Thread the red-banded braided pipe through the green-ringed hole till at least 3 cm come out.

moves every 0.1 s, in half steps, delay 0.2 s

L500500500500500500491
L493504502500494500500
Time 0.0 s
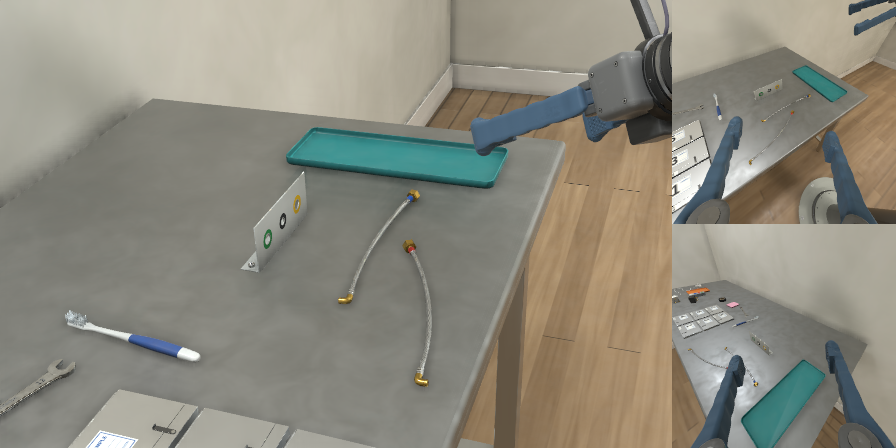C530 R532585573414538465456482588124e551511540 L542595454452556567586517548124e590591335

L482512508500486498483
L468522515499476498500
L454528520499466496475
L449534523499458496500
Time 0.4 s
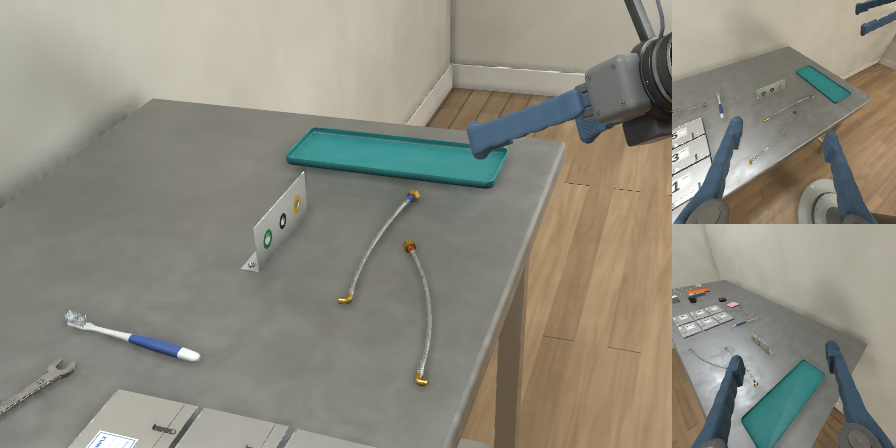C530 R532585573414538465456482588124e551511540 L540596454449557565584516552115e589592336

L447536522501456496491
L452534521501456496500e439454555
L458532521501460496500e443380540
L463528518499464496492e449312541
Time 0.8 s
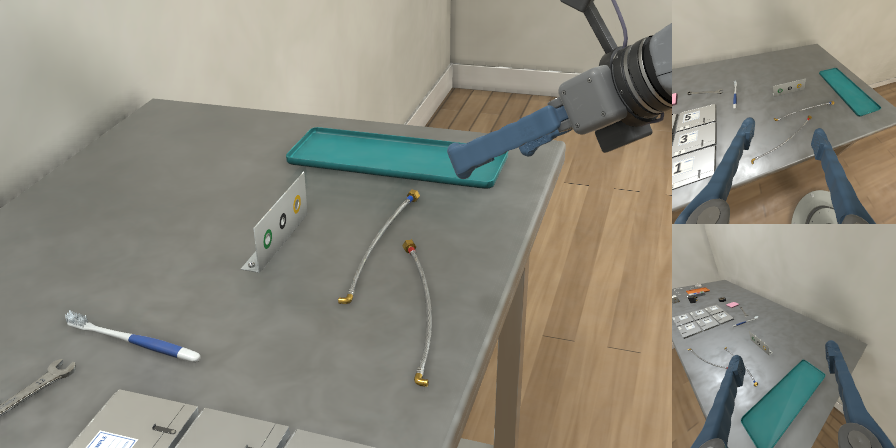C530 R532585573414538465456482588124e551511540 L531602458436558551569514571089e580592345

L464530514499464496500e456276563
L463534510501460494491e466290593
L463538508501456494500e469338614
L463538508501454494491e468402618
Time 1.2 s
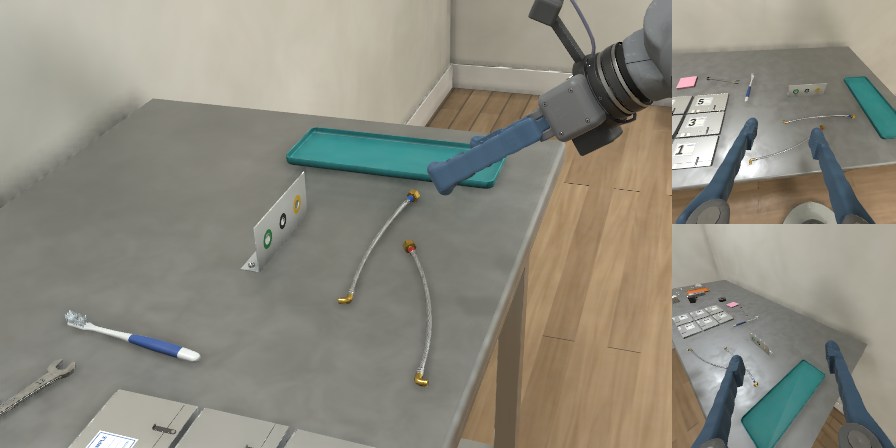C530 R532585573414538465456482588124e551511540 L525608462428560535551513585076e570565354

L467538511501454494500e468448616
L471538511501456494491e473464615
L475540510501456494500e480464617
L477540509503456495491e488462618
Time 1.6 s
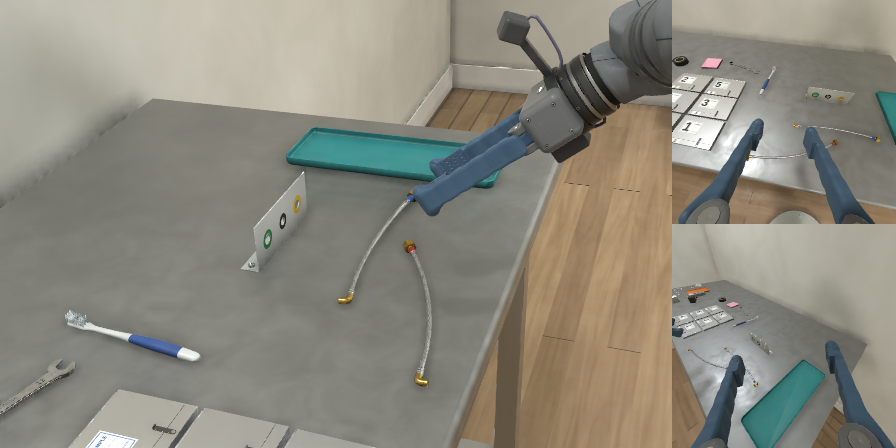C530 R532585573414538465456482588124e551511540 L518614464423562515526510596058e564543374

L480540507503454497500e494468620
L480540507503454497491e494484610
L484540506503456497500e492508595
L486542505503456497500
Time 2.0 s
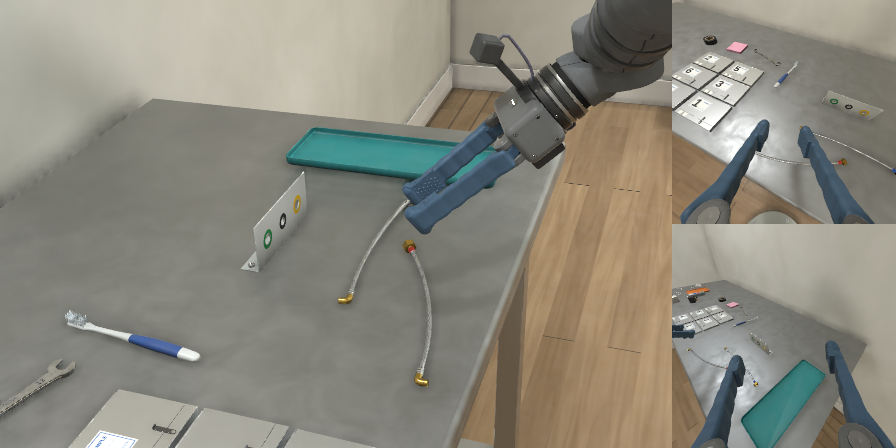C530 R532585573414538465456482588124e551511540 L514622465423564494499508600041e561537395

L491544502503456497500
L494542501505456497500
L496542499505456497500
L499542498505456497500
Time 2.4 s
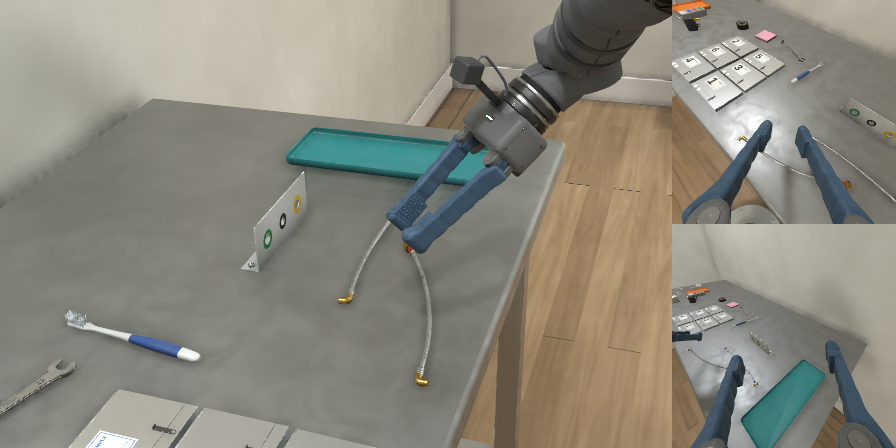C530 R532585573414538465456482588124e551511540 L511629466429565475472506596037e560540411

L503544497504456499500
L505544495504456499500
L510546492504456499500
L510546492504456499500
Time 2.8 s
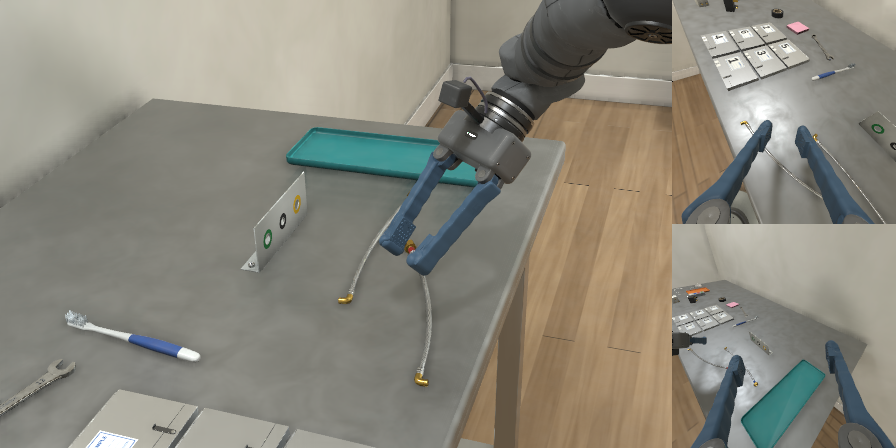C530 R532585573414538465456482588124e551511540 L511637466439567458447504585037e558548421

L515546487504456499500e496560526
L518544486504456501500e493574511
L520542484506460501500e494574501
L520536484504464501500e496564499
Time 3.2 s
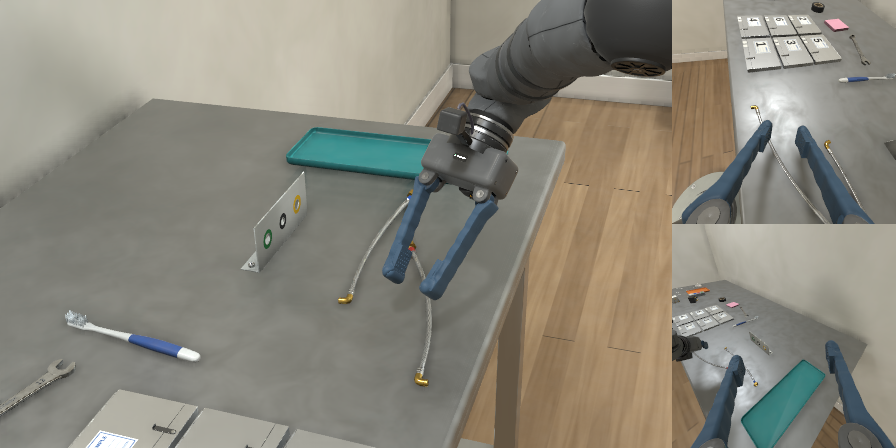C530 R532585573414538465456482588124e551511540 L513645464453569445425502567037e558558428

L517528488504472501500e498546500
L513520491502480500500e500532500
L508512494
hold
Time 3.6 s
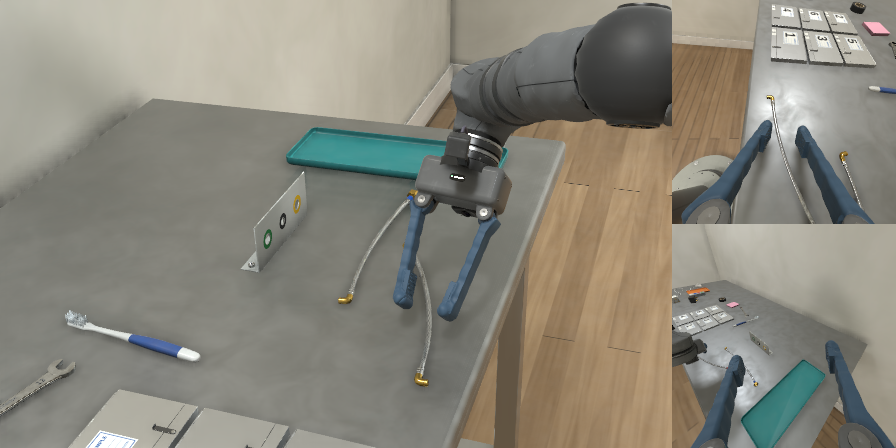C530 R532585573414538465456482588124e551511540 L516651461465571438413500549037e557569428

hold
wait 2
L500504500
L500508500
L500510500500498500500
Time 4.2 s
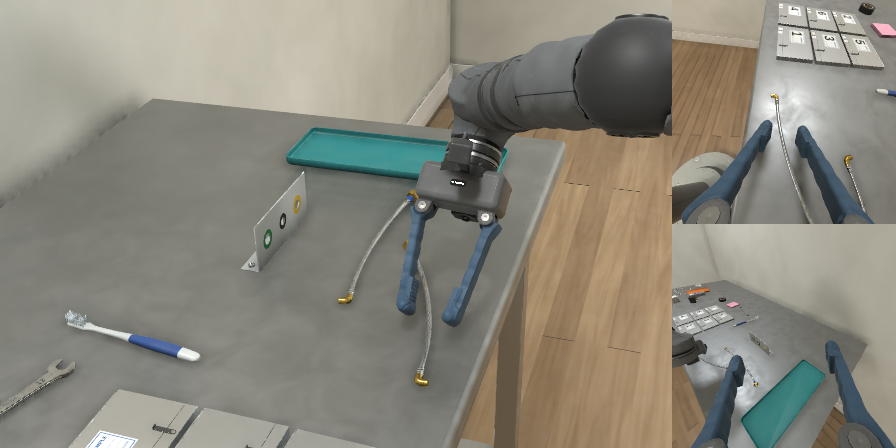C530 R532585573414538465456482588124e551511540 L517652461467571437412500547037e557571428

L500510500
L500512500
L500512500e500518498
L500512500e500520498
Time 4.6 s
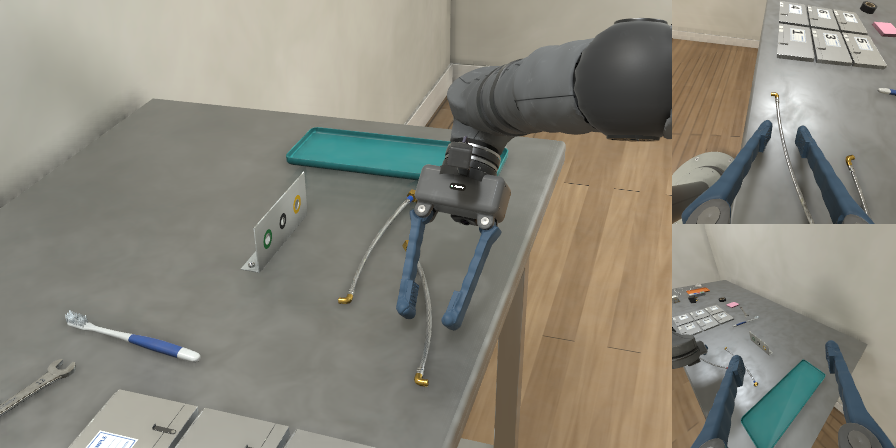C530 R532585573414538465456482588124e551511540 L517654461467571437411500546037e557573428

L500512500
L500510500
L500510500
L500500500500500500497
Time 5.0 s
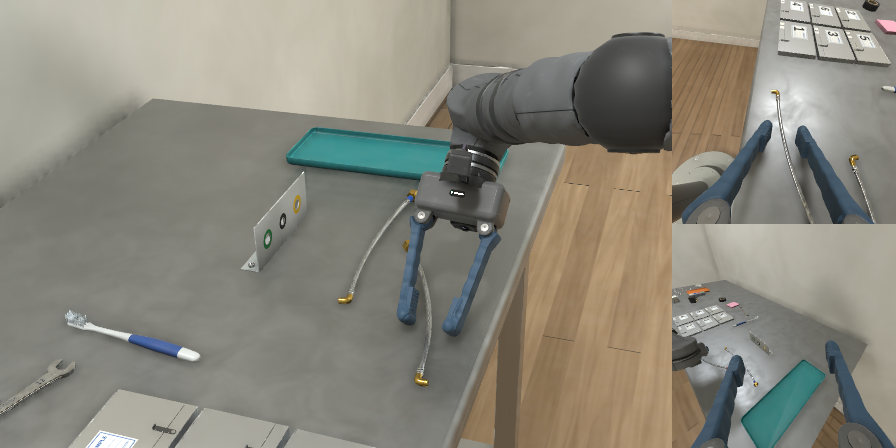C530 R532585573414538465456482588124e551511540 L517656461468571437411500546037e557576428

hold
hold
hold
hold
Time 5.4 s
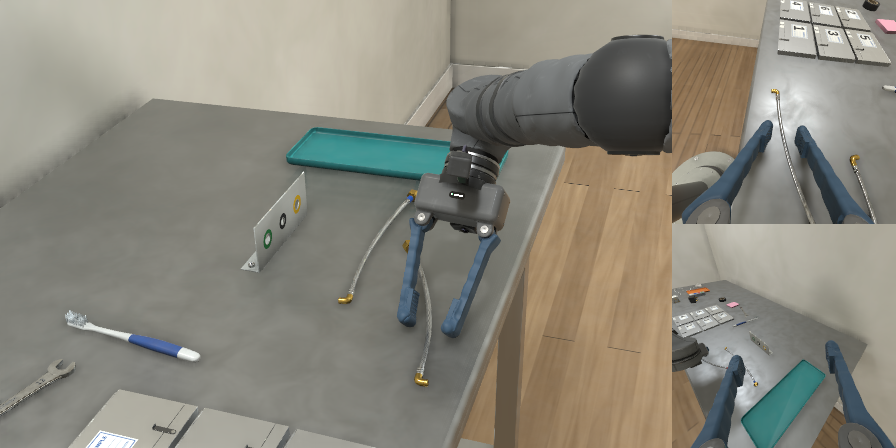C530 R532585573414538465456482588124e551511540 L517656461468571437411500546034e557576428

hold
L500500500500500500490
L500500500500500500466
hold
hold
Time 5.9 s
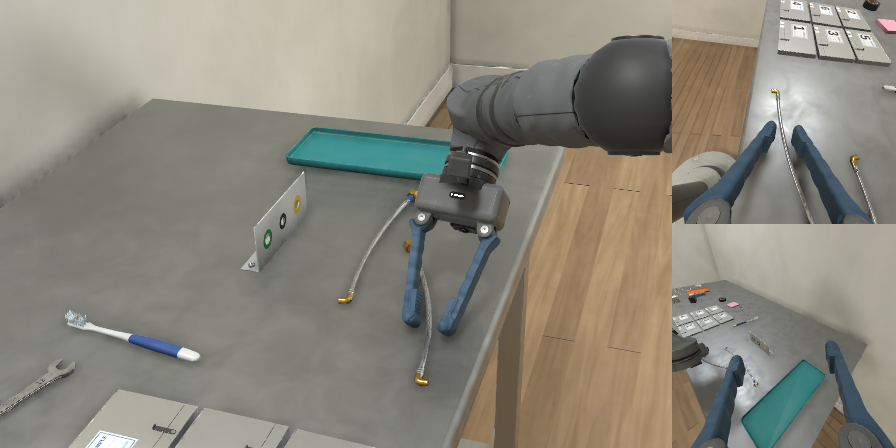C530 R532585573414538465456482588124e551511540 L517656461468571437411500546019e557576428

hold
hold
hold
hold
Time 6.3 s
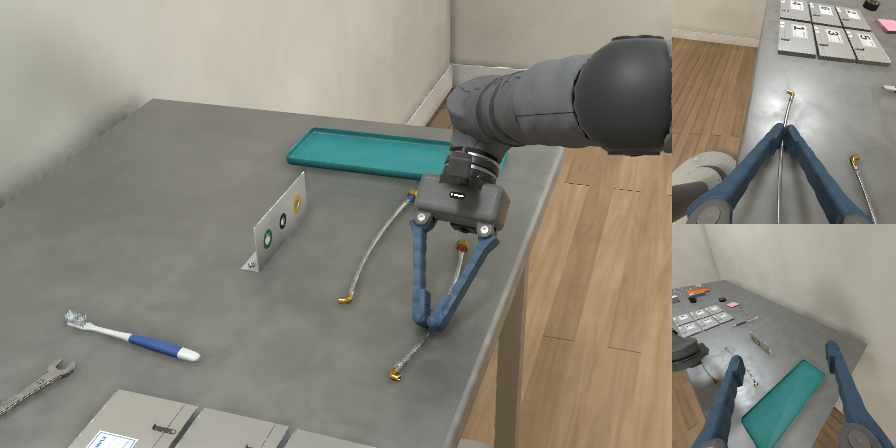C530 R532585573414538465456482588124e551511540 L517656461468571437411500546000e557576428

hold
hold
L499484504502504500500
L498470508502512499500e498462493
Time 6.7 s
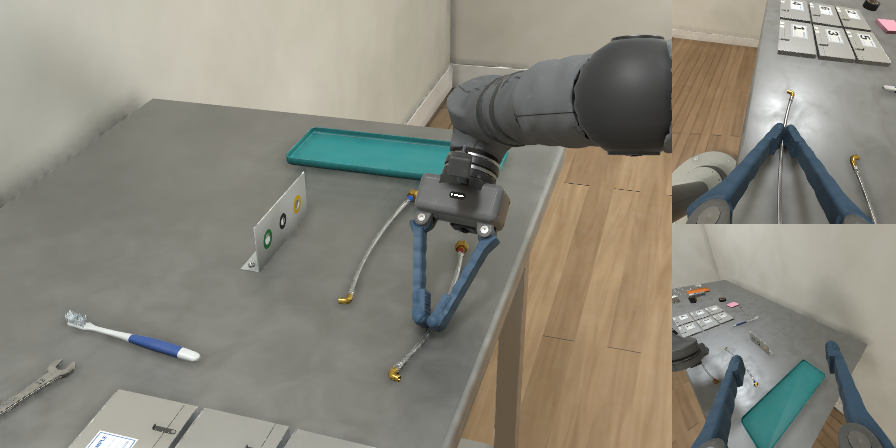C530 R532585573414538465456482588124e551511540 L517656461467571437411500546000e557576428

L495458513505524497500
L490456518505534497500
L484458523505542495500
L481462528505544495500
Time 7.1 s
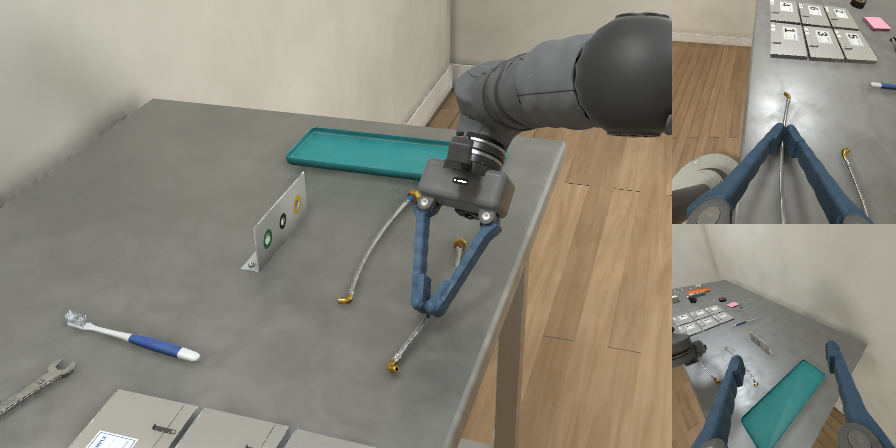C530 R532585573414538465456482588124e551511540 L516651462462572442416500554000e557571427

L478468534505544495500
L477472538505544495500
L474476539503544495500
L473480543503546495500
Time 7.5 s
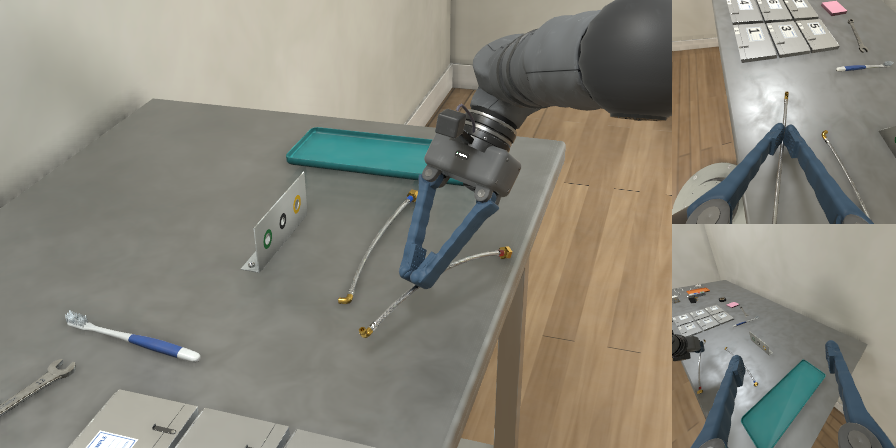C530 R532585573414538465456482588124e551511540 L513645468451575456434500575000e556564420

L471482542503546495500
L473486545503546495500
L473490545503544495500
L473492545503544495500
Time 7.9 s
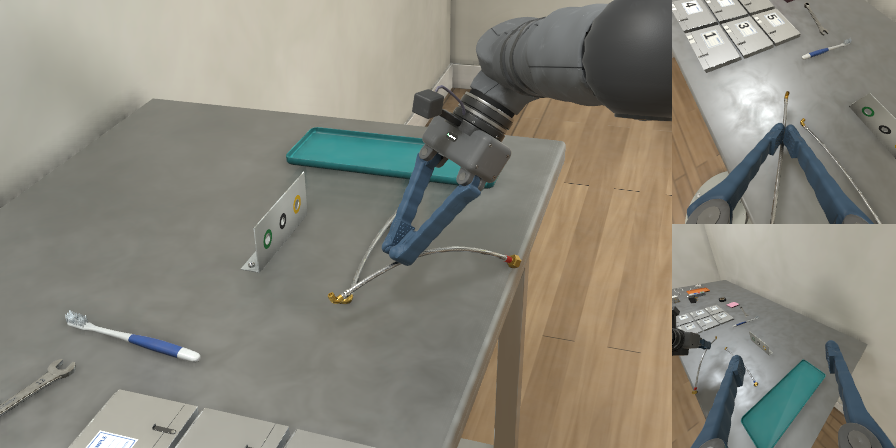C530 R532585573414538465456482588124e551511540 L508641475443578473457501590000e555562416

L471496544504546493500
L469496542504546493500
L469500542502546492500
L471502544501546494500
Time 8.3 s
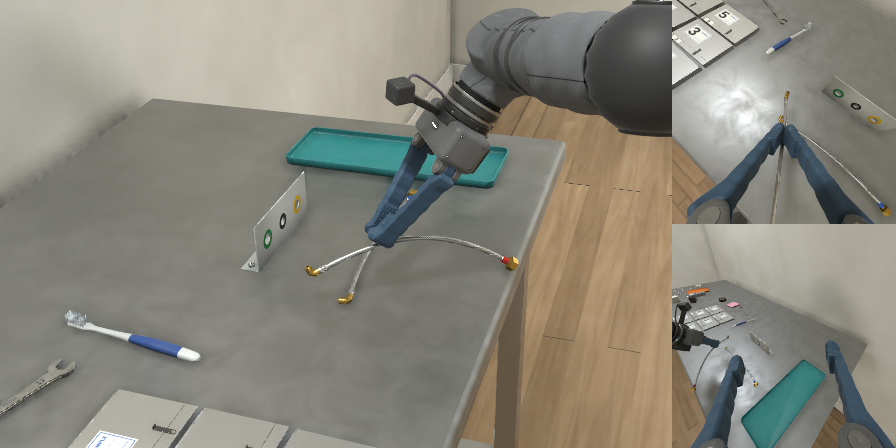C530 R532585573414538465456482588124e551511540 L503640483441580490484501599000e555563411

L469506542501544494500
L470510540501544494500
L471512534501542494500
L473512528501538496500
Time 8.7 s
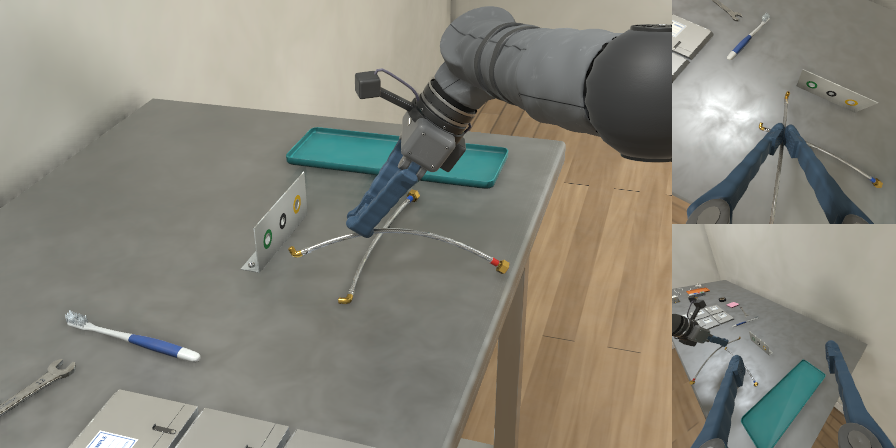C530 R532585573414538465456482588124e551511540 L498640490444583504508501600000e554567408

L479512520501528496500
L485510513500520498500
L492506506500512498500
hold
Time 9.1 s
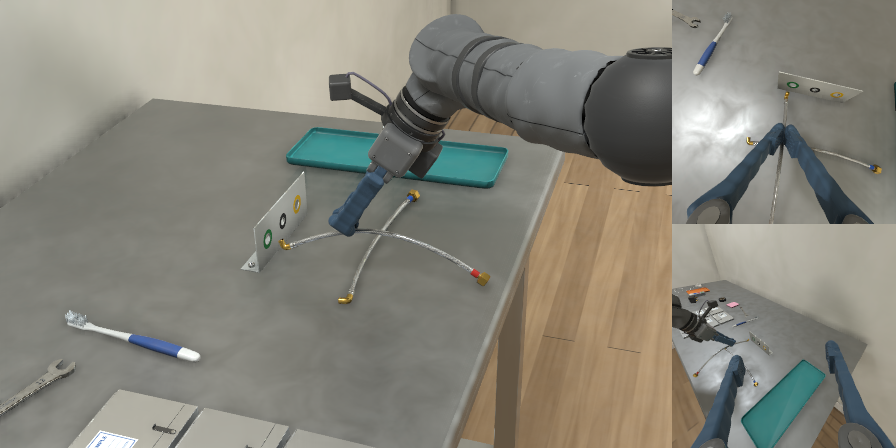C530 R532585573414538465456482588124e551511540 L493643496449585517532500595000e554571407

L498500500
hold
hold
hold
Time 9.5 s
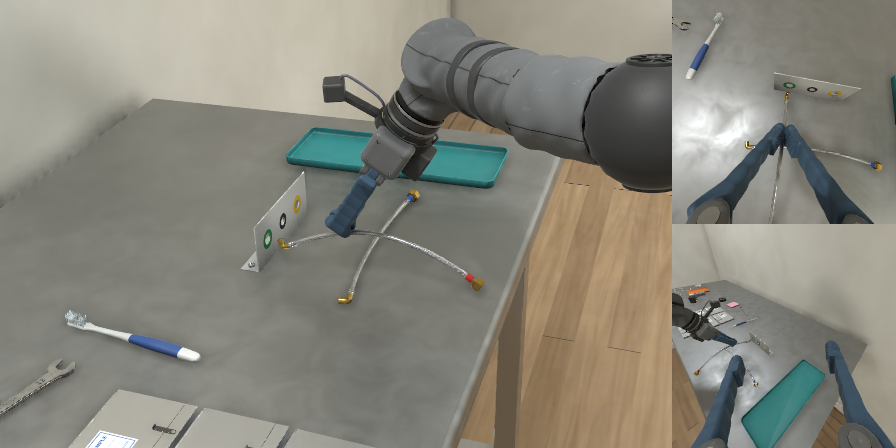C530 R532585573414538465456482588124e551511540 L492643496451585519536500593000e554572407

hold
hold
hold
hold
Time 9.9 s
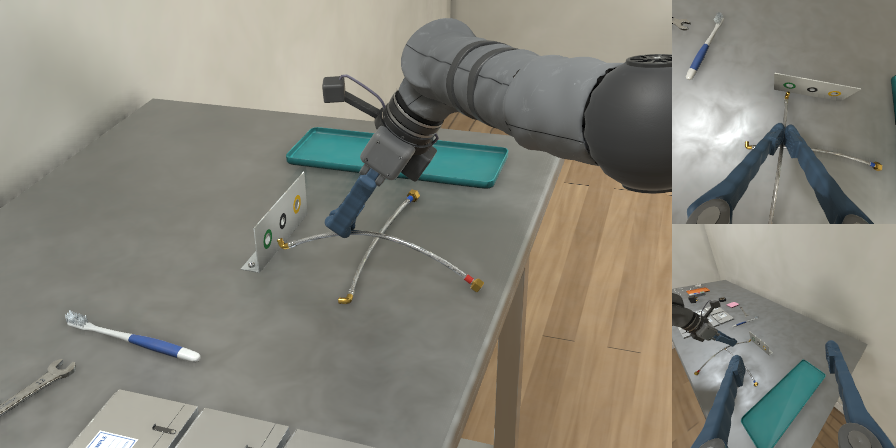C530 R532585573414538465456482588124e551511540 L492643496451585519536500593000e554572407

hold
hold
hold
hold
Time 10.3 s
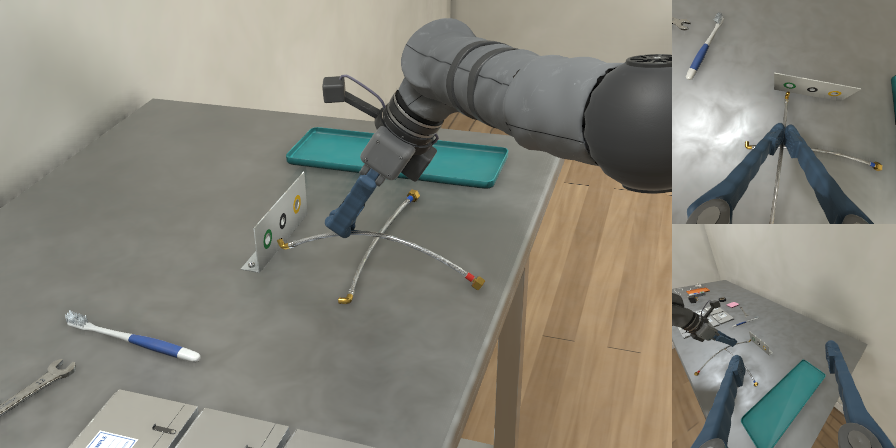C530 R532585573414538465456482588124e551511540 L492643496451585519536500593000e554572407

hold
hold
L493500504
L486500509
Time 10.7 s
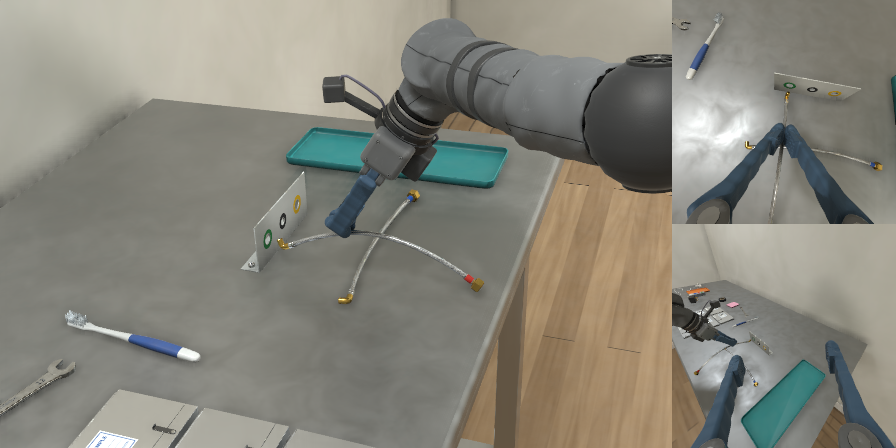C530 R532585573414538465456482588124e551511540 L492643496451585519536500593000e554572407

L481500510
L482498508
L484498506
L486496505
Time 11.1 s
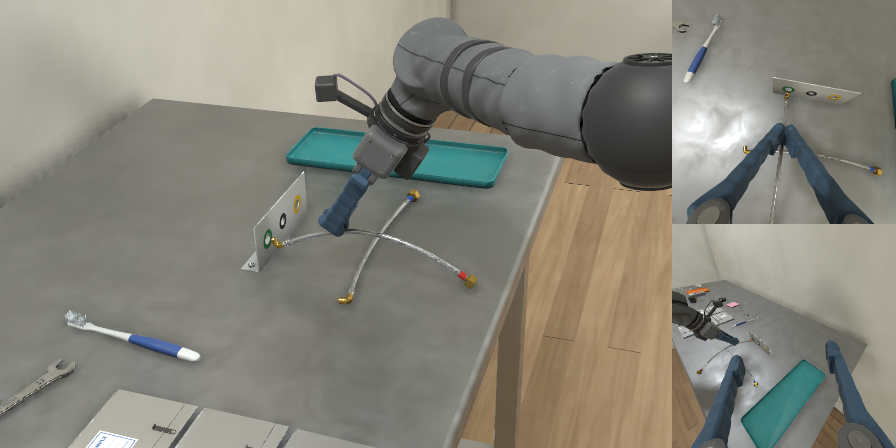C530 R532585573414538465456482588124e551511540 L490643497451585519536500593000e554573409

L488496505
L488496507500500502500
L484500508501500504500
L482508508502500507500
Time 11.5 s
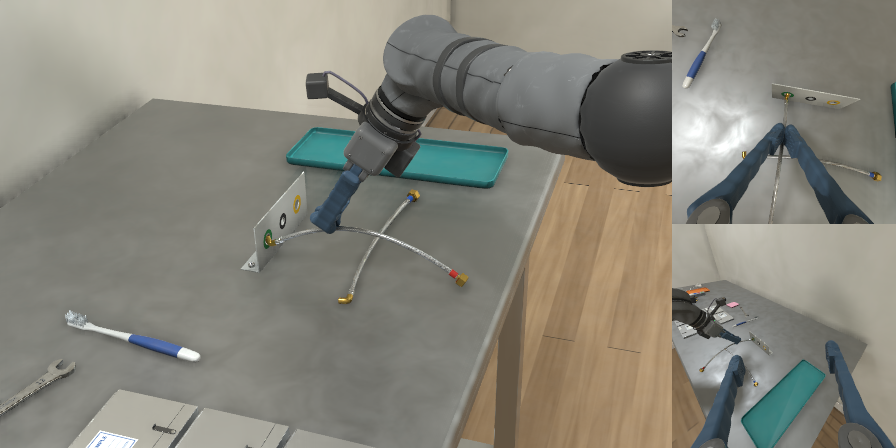C530 R532585573414538465456482588124e551511540 L488643498451585519536500593000e555573411

L477514509504500511500
L471520510505500514500
L464522512505500514500
L462524513505500514500
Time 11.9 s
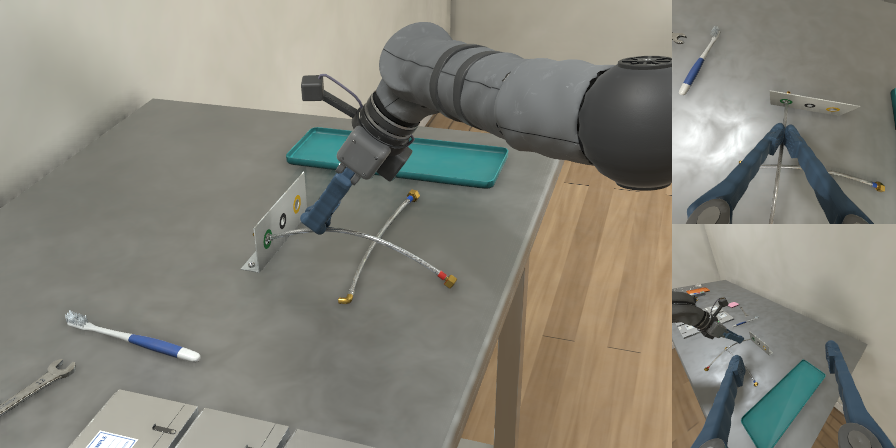C530 R532585573414538465456482588124e551511540 L484644500447582520536500593000e555575413

L462522513505500512500
L466518512505500512500
L473512508504500509500
L482506506502500509500
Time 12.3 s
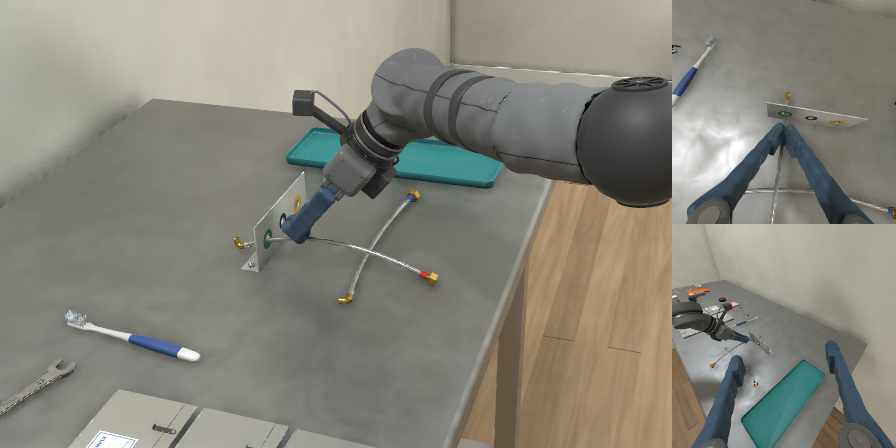C530 R532585573414538465456482588124e551511540 L478648502441578522536500593000e555580416

L489504504
L495502503501500502500
hold
hold
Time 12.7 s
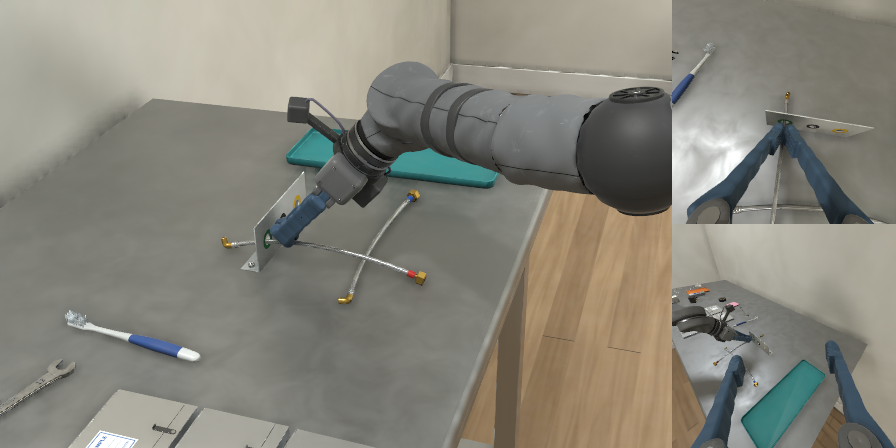C530 R532585573414538465456482588124e551511540 L474650503438574524536500593000e556583417

hold
hold
L500500500500500500528
hold
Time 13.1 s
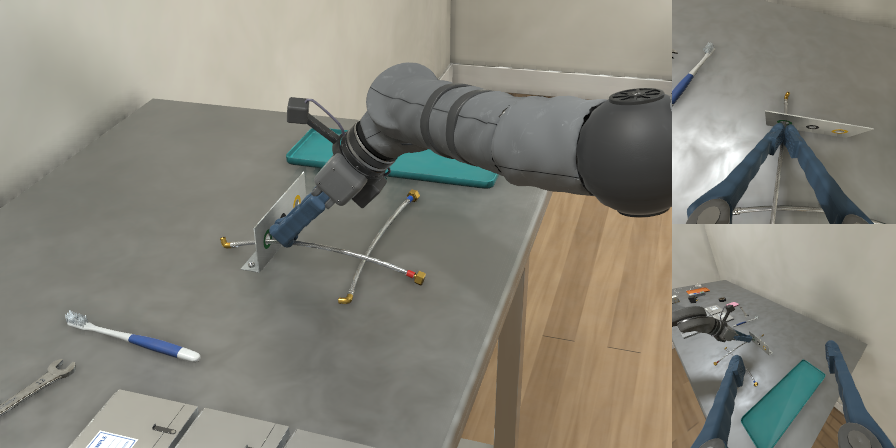C530 R532585573414538465456482588124e551511540 L474650504437574524536500593000e556583417

hold
hold
hold
hold
L504492499500500500527
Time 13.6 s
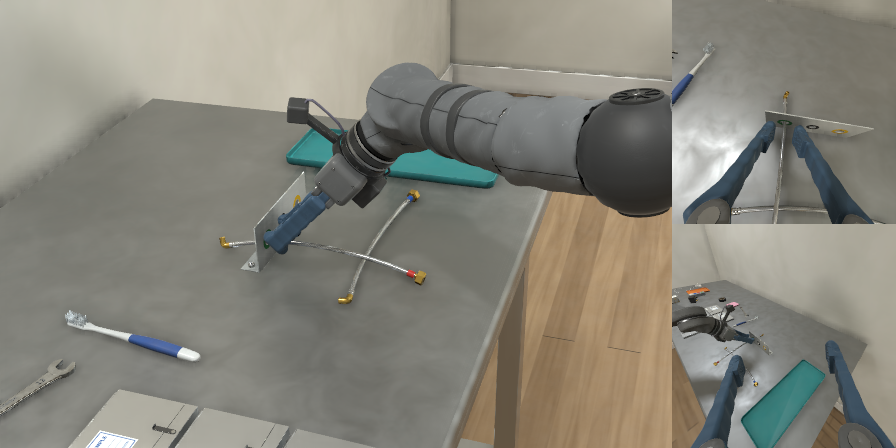C530 R532585573414538465456482588124e551511540 L474650504438574524536500593028e556583417

L514478495
L527460490500500500540
L541442483500500500540
L553432478500500500540
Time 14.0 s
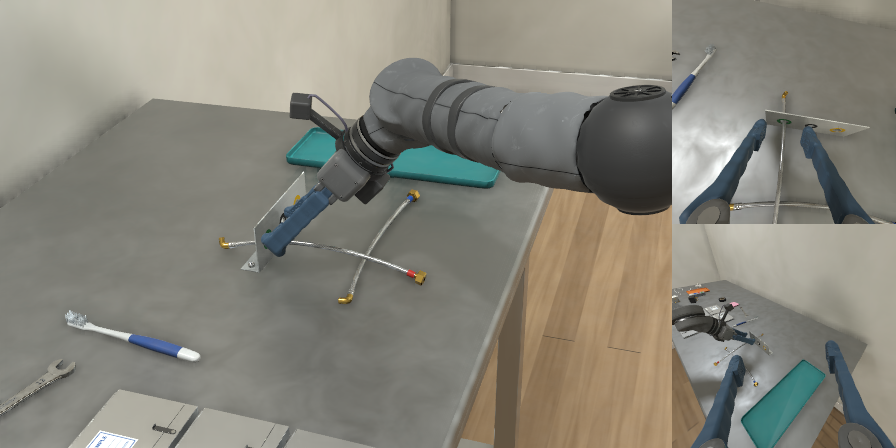C530 R532585573414538465456482588124e551511540 L475647503437574524536500593060e556582416

L561426476500500498530
L561432476
L554442480499500498500
L541458485
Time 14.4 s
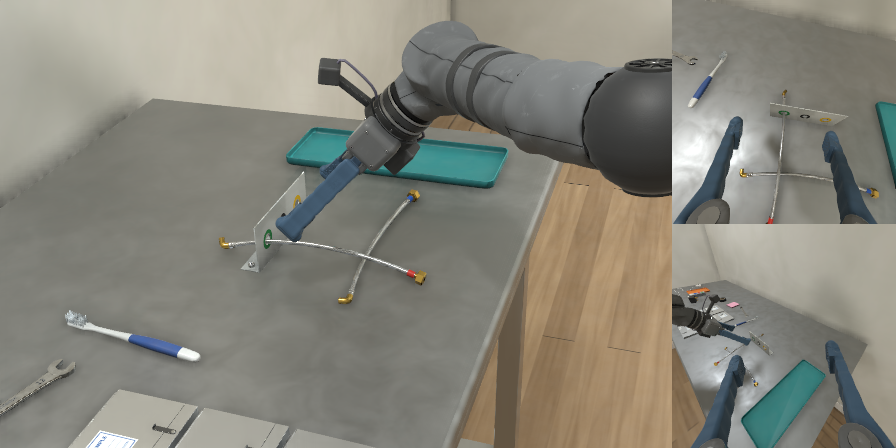C530 R532585573414538465456482588124e551511540 L485635499437574525536499593124e554573407

hold
L509492496
hold
hold
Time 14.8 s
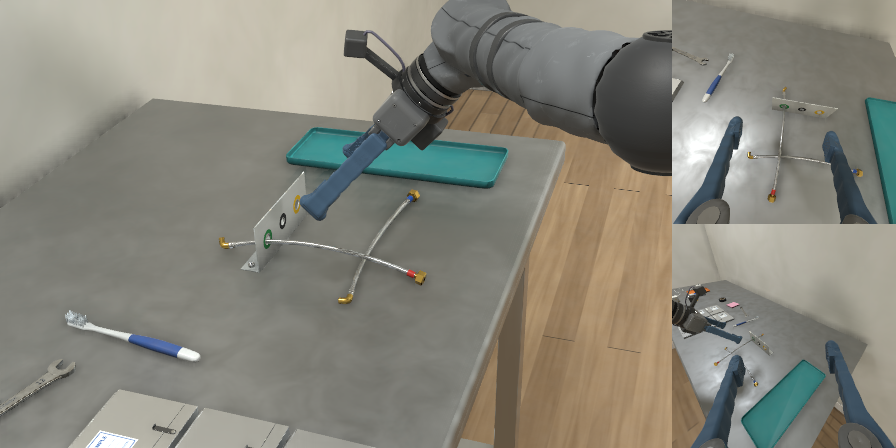C530 R532585573414538465456482588124e551511540 L491628497438574524536500593124e554566402

hold
hold
hold
hold
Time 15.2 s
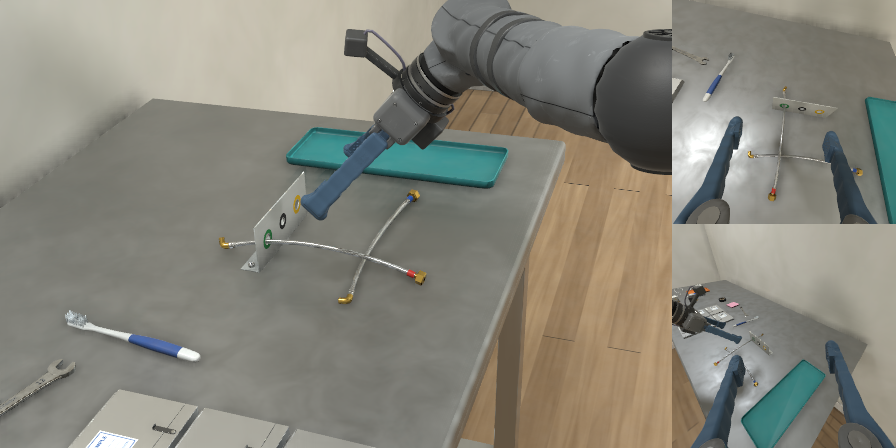C530 R532585573414538465456482588124e551511540 L492628497438575524536500593124e555566402

hold
hold
hold
hold
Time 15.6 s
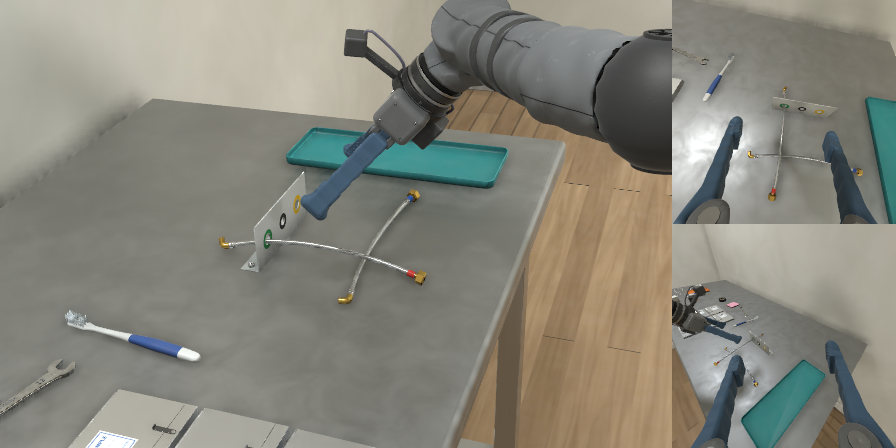C530 R532585573414538465456482588124e551511540 L492628497438575524536500593124e554566402

done
